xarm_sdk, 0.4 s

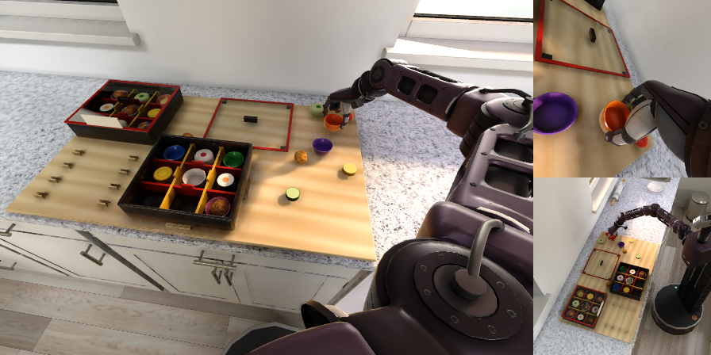R 497 -512 975, 0 0 -100, 100 10 0, 35, tips 13 7 104, 13 72 106, 6 37 56, -8 34 51, -18 34 46. Base. Camera 115 -44 1421, 53 -32 -79, -52 -85 0
arm.set_servo_cartesian([497.0, -512.4, 974.9, 179.7, -0.2, 95.5])
arm.set_gripper_position(367)
arm.move_thumb(12.8, 6.9, 104.5)
arm.move_index(13.2, 71.6, 105.5)
arm.move_middle(5.6, 36.9, 56.3)
arm.move_ring(-8.1, 34.2, 50.5)
arm.move_little(-18.1, 33.6, 45.5)
base.move(0.0, 0.0, 0.0)

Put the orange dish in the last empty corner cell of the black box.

arm.set_servo_cartesian([499.6, -464.9, 1018.4, 179.8, -0.3, 95.5])
arm.set_gripper_position(210)
arm.move_thumb(13.4, 12.9, 104.4)
arm.move_index(12.7, 66.1, 105.5)
arm.move_middle(5.6, 36.9, 55.9)
arm.move_ring(-8.1, 34.5, 50.3)
arm.move_little(-17.9, 33.8, 45.2)
base.move(0.1, 0.1, 0.0)
